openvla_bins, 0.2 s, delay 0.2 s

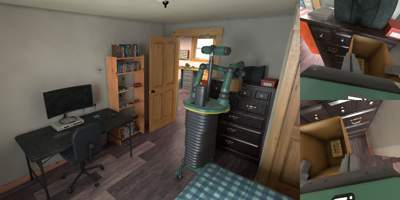R 1251 -260 2468, 21 82 53, 74 22 -63, 4. L 1148 -306 2561, 55 35 76, 74 22 -63, 4. Base. Camera 1185, 1 -95 -31

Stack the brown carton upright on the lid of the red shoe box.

128 114 123 128 128 128 2 128 114 123 128 128 128 4 128 128 128
